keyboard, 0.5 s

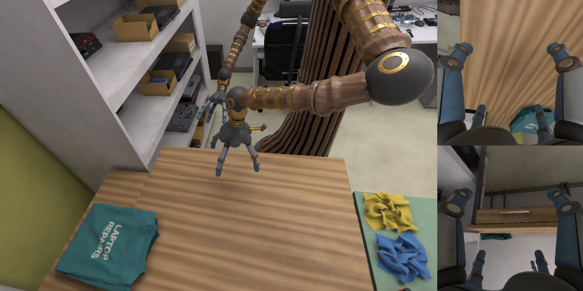R -119 889 996, -27 65 -72, 50 -54 -68, 195, tips 0 -110 179, 110 0 179, 0 110 179, -110 0 179. L -18 730 584, -12 99 -8, 81 5 -59, 195, tips 0 110 179, 110 0 178, 0 -110 178, -109 0 179. Base. Camera 1699, -8 74 66, 99 11 0

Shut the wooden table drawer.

R> d4 r12 w17 i2 L> d1 r7 w1 x1
